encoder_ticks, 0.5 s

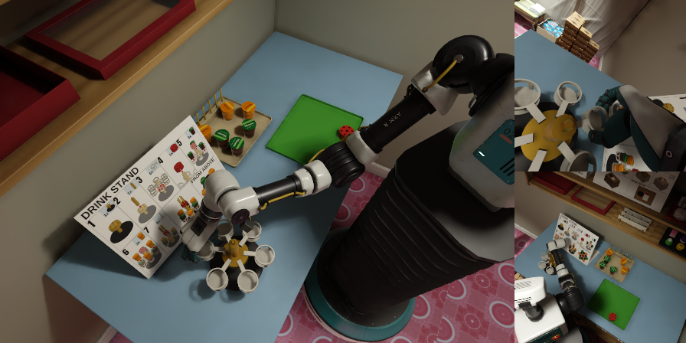R joints 36 6 66 17 -67 -21, 627 -257 927, 0 -2 -100, 96 28 0, 48, tips 15 15 124, 24 77 125, 6 79 125, -10 43 56, -22 42 51. Torso joints 459. Base. Camera 633 43 1745, -27 -46 -84, -87 50 0
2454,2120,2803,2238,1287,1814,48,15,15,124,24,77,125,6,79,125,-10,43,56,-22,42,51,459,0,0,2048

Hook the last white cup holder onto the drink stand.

2446,2117,2796,2234,1311,1809,33,15,36,120,23,67,123,6,68,123,-10,43,56,-21,42,51,459,0,0,2048
